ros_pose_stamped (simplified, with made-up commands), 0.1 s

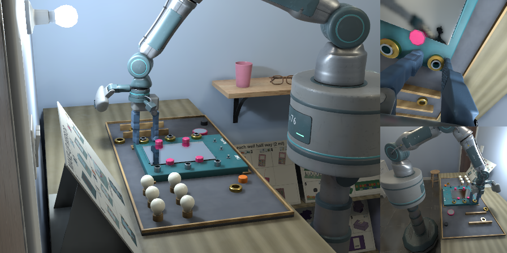R 638 -184 44, 5 1 -100, 100 3 5, 44. Base. Camera 948 1399 663, -28 -90 -34, -96 29 1
pose: {position: {x: 0.6384, y: -0.1836, z: 0.0441}, orientation: {x: 0.695, y: 0.719, z: 0.023, w: 0.015}}
gripper: {position: 0.0443}
base: {forward: 0.0000, left: 0.0000, turn_left: 0.000}

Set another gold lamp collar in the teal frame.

pose: {position: {x: 0.6415, y: -0.1838, z: 0.0474}, orientation: {x: 0.695, y: 0.719, z: 0.023, w: 0.015}}
